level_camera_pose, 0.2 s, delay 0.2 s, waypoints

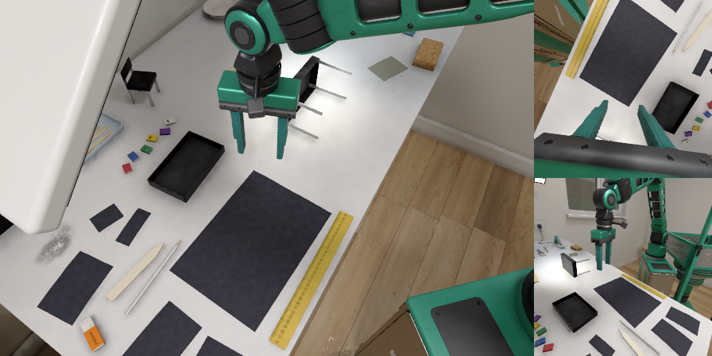R -10 568 455, 1 100 0, -98 1 18, 66. Camera 716, 0 83 56, 100 0 0
R497642364501600500402501518066

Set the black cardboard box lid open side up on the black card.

R476650370500600500405500533040
